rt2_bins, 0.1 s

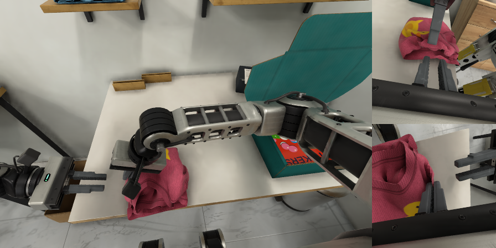R 301 116 841, 1 48 -87, 1 87 48, 2. L 293 188 836, -2 -93 -36, -100 2 0, 18. Base. Head -8 50. Camera 116 -10 1248, 64 -9 -77, -14 -99 0

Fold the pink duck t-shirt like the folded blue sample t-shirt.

0 128 128 127 126 129 128 255 128 128 128 128 128 128 214 128 128 128 128 128
